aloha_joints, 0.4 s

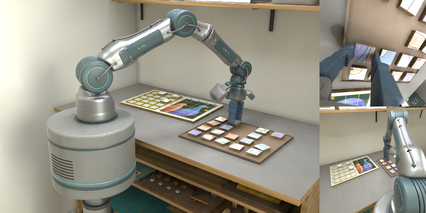R joints 33 58 73 -7 60 -113, 548 -365 36, -21 2 -98, -97 11 21, 46. Torso joints 211. Base. Camera -933 -968 652, 78 53 -33, 56 -83 0
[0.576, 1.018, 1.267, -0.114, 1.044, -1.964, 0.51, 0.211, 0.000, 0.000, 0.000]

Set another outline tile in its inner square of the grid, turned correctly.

[0.515, 0.923, 1.369, -0.070, 1.050, -1.798, 0.44, 0.211, 0.000, 0.000, 0.000]
